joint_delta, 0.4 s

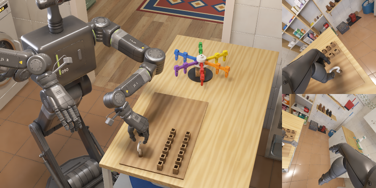R joints -14 135 31 114 106 -55 49, 433 -259 377, 0 0 -100, 100 0 0, 96, tips 15 -12 123, 21 106 124, 4 106 125, -13 107 122, -28 104 102. L joints 80 12 -89 92 45 -102 104, 497 16 113, -2 3 -100, -89 -46 1, 17, tips 15 -24 125, 15 -69 126, 6 -44 74, -10 -40 66, -22 -39 59. Torso joints 373. Base. Camera 1416 -774 1352, -58 51 -63, 68 73 -3

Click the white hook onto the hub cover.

L497494494494498492502496t500496500i500504500m500500500r500500500l500500500 B500500500
